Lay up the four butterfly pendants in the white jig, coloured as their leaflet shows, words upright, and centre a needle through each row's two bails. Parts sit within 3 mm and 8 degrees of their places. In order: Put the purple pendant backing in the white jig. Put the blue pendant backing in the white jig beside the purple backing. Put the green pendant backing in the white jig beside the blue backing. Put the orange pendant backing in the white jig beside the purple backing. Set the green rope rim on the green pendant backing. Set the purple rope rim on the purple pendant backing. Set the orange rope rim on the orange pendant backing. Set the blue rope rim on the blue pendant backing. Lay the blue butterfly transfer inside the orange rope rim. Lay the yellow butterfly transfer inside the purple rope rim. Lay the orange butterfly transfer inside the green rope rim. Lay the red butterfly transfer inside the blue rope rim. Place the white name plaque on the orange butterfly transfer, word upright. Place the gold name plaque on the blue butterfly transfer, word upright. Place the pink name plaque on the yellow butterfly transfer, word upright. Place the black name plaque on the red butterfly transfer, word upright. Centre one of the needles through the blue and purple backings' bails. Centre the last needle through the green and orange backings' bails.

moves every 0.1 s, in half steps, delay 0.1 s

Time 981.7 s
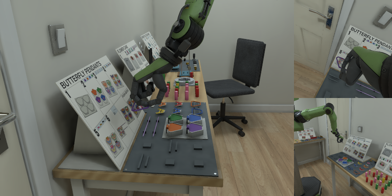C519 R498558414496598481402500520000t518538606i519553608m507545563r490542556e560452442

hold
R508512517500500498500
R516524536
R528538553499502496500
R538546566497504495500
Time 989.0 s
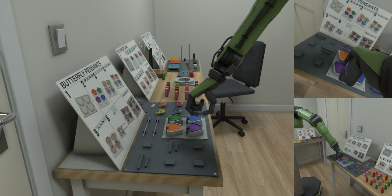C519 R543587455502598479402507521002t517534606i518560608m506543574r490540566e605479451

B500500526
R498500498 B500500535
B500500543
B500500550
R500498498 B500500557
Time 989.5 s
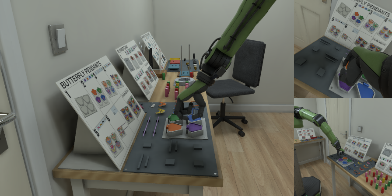C519 R528587445505598479401507509002t517534606i518560608m506543574r490540566e589479448

B500500564
B500500570
R500500498 B500500575
R500500498 B500500578
B500500581
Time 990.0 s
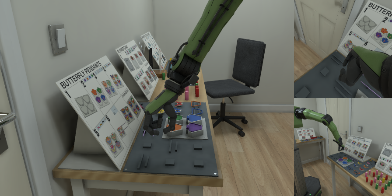C519 R501587419510598481402507484002t517534606i518560608m506543574r490540566e558479436

B500500582
B500500583
R500500498 B500500582
B500500581
B500500578
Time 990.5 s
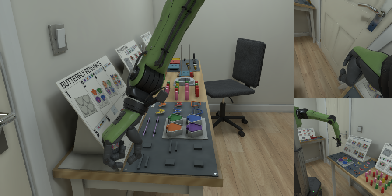C519 R479586378515598485411507455002t517534606i518560608m506543574r490540566e528479413

B500500575
B500500570
B500500564
B500500557
R500500502 B500500550
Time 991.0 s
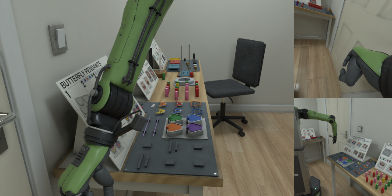C519 R470586340518598490426507433002t517534606i518560608m506543574r490540566e509479387

B500500543
B500500534
B500500525
R500500502 B500500516
B499500507
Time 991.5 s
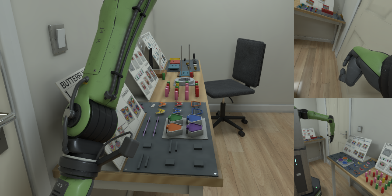C519 R470586320520598492435507424002t517534606i518560608m506543574r490540566e503478374

R498500502 B495500501
R500500502 B487500497
B476500494
B465500491
B456501489
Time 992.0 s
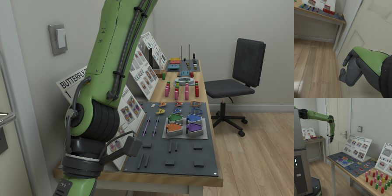C519 R473587327520598492435507424002t517534606i518560608m506543574r490540566e507479384

B448501488
B441501488
B436501488
B433501486
B432501485
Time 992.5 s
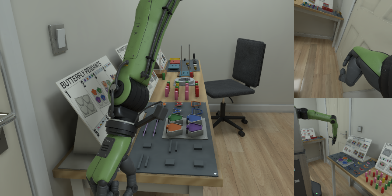C519 R486587362519598491432507427002t517534606i518560608m506543574r490540566e524479418

B432501485
B434501486
B438501487
B443501487
B450501489
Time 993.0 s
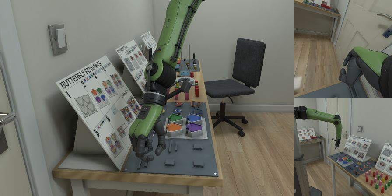C519 R504587401519598490428507431002t517534606i518560608m506543574r490540566e544479454

B458500492
B468500495
B478500495
B489500496
B498500496
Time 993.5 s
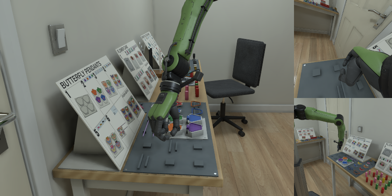C519 R514586421518598489426507433002t517534606i518560608m506543574r490540566e553479469

B502500489
B504500478
R500500502 B506500468
R501500506 B508500458
B509500449
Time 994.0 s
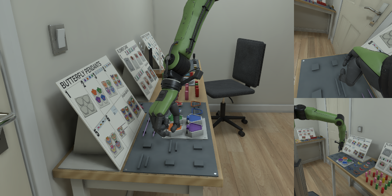C519 R514587429518598488421507438002t517534606i518560608m506543574r490540566e558479477

B511500441
B512499435
R500500500 B513499429
B514499425
B515499421
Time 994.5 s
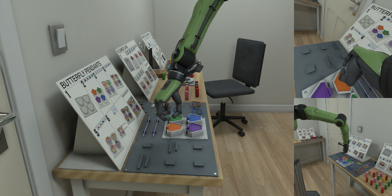C519 R519587459514598485409507459002t517534606i518560608m506543574r490540566e574479495

R500500500 B515499419
B515499418
B515499419
B515499421
B514499424
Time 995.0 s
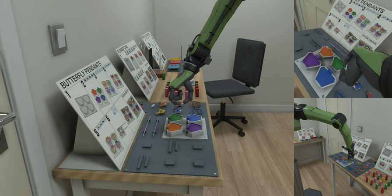C519 R535587493509598481401507487002t517534606i518560608m506543574r490540566e598479511

B513499429
B512499436
B510499444
R500500498 B509500452
B507500461
